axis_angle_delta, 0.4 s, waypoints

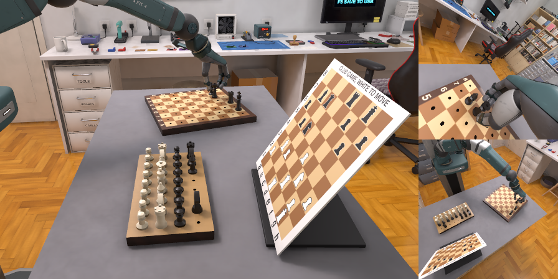R 680 438 913, 0 0 -100, 83 56 0, 28, tips 15 26 125, 24 68 125, 7 69 125. Camera 675 -660 1274, -1 89 -46, 100 1 0

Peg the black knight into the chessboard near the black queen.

position: -0.1 0.1 0.6; rotation: -0.50 -0.61 -0.61 0.1; gripper: 2.7; thumb: 0.0 0.0 0.0; index: 0.0 -0.1 0.0; middle: 0.0 -0.1 0.0
